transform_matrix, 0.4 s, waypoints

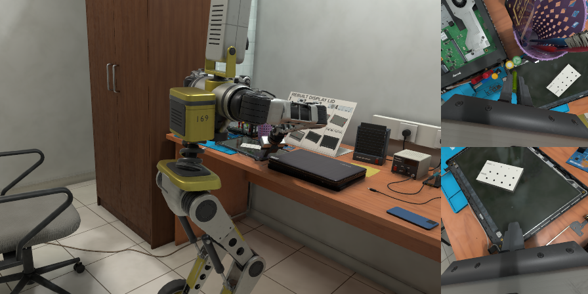R 427 200 772, 13 63 -77, 98 -21 -1, 0. L 513 506 876, 14 -3 -99, -38 -92 -3, 10. Base. Camera -632 -1185 1320, 48 83 -29, 87 -49 4
right matrix: 0.170 0.977 0.125 0.427 0.751 -0.211 0.625 0.200 0.638 -0.012 -0.770 0.772; gripper: 0.000
left matrix: 0.913 -0.382 0.144 0.513 -0.382 -0.924 -0.028 0.506 0.143 -0.029 -0.989 0.876; gripper: 0.010
base: 0.000 0.000 0.000

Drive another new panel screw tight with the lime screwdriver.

right matrix: 0.171 0.977 0.124 0.427 0.753 -0.211 0.623 0.199 0.635 -0.013 -0.772 0.770
left matrix: 0.973 -0.183 0.145 0.513 -0.180 -0.983 -0.030 0.506 0.148 0.003 -0.989 0.876; gripper: 0.000
